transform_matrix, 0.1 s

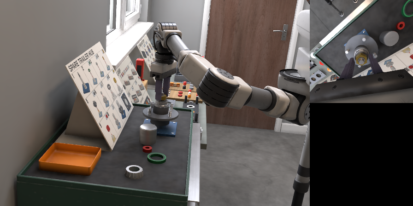R 678 -88 132, 0 0 -100, 39 92 0, 42. Base. Camera 582 1265 567, 8 -94 -33, -99 -11 7
matrix: -0.920 0.391 -0.003 0.678 0.391 0.920 -0.002 -0.088 0.002 -0.003 -1.000 0.132; gripper: 0.042
base: 0.000 0.000 0.000

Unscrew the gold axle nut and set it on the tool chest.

matrix: -0.870 0.493 -0.003 0.678 0.493 0.870 -0.002 -0.088 0.002 -0.003 -1.000 0.132; gripper: 0.002
